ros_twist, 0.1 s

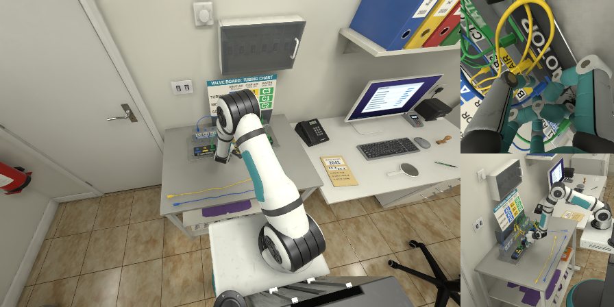R 690 57 901, 77 -24 -59, 17 97 -17, 28, tips 0 -18 146, 26 -8 108, 16 21 108, -12 17 147, 20 7 93. Base. Camera 15 173 1732, 58 -12 -81, -20 -98 0

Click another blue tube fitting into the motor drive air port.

twist: {linear: {x: -0.023, y: 0.005, z: 0.011}, angular: {x: 0.00, y: 0.05, z: 0.04}}
gripper: {position: 0.028}
thumb: {thumb_x: 0.000, thumb_y: 0.000, thumb_z: 0.000}
index: {index_x: 0.000, index_y: 0.000, index_z: 0.000}
middle: {middle_x: 0.000, middle_y: 0.000, middle_z: 0.000}
ring: {ring_x: 0.000, ring_y: 0.000, ring_z: 0.000}
little: {little_x: 0.000, little_y: 0.000, little_z: 0.000}
cmd_vel: {linear: {x: 0.000, y: 0.000}, angular: {z: 0.00}}
